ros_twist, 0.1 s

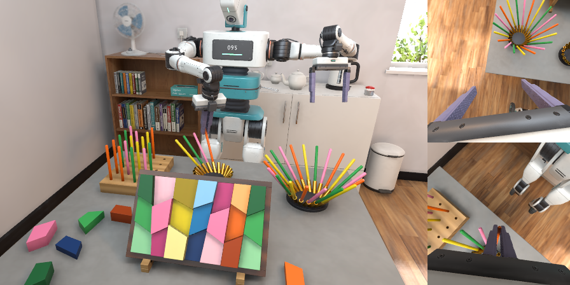R 507 -40 148, -20 -17 -96, -60 80 -2, 9. L 387 451 291, 24 9 -97, 34 -94 0, 128. Base. Camera 1652 271 598, -90 -21 -39, -24 97 1

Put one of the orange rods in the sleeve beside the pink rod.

right_twist: {linear: {x: 0.000, y: 0.000, z: 0.000}, angular: {x: 0.00, y: 0.00, z: 0.00}}
right_gripper: {position: 0.000}
left_twist: {linear: {x: 0.000, y: 0.000, z: 0.000}, angular: {x: 0.00, y: 0.00, z: 0.00}}
left_gripper: {position: 0.128}
cmd_vel: {linear: {x: 0.000, y: 0.000}, angular: {z: 0.00}}
